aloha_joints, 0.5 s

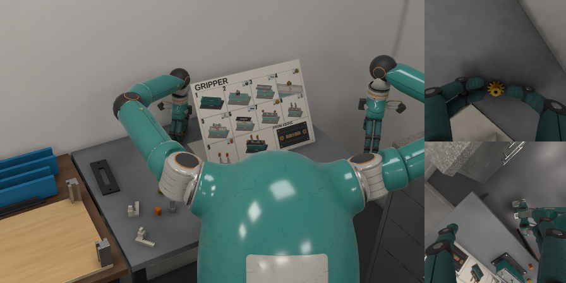R joints 101 109 -38 130 124 -103 -114, 336 -313 188, -1 0 -100, -98 18 1, 126, tips 0 -75 146, 12 74 147, -12 74 147. L joints 117 62 -89 71 -78 82 15, 630 264 2, -2 1 -100, 95 -30 -2, 34, tips 0 26 129, 12 -25 130, -12 -24 130. Torso joints 343. Base. Camera -916 174 1060, 82 -1 -57, -2 -100 0
[2.040, 1.086, -1.556, 1.235, -1.367, 1.429, 0.270, 0.27, 0.000, 0.026, 0.129, 0.012, -0.025, 0.130, -0.012, -0.024, 0.130, 1.763, 1.902, -0.656, 2.277, 2.164, -1.800, -1.987, 1.00, 0.000, -0.075, 0.146, 0.012, 0.074, 0.147, -0.012, 0.074, 0.147, 0.343, 0.000, 0.000, 0.000]

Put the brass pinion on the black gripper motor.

[2.037, 1.085, -1.556, 1.229, -1.367, 1.428, 0.265, 0.18, 0.000, 0.021, 0.129, 0.012, -0.019, 0.130, -0.012, -0.018, 0.130, 1.763, 1.902, -0.656, 2.277, 2.164, -1.800, -1.987, 1.00, 0.000, -0.075, 0.146, 0.012, 0.074, 0.147, -0.012, 0.074, 0.147, 0.343, 0.000, 0.000, 0.000]
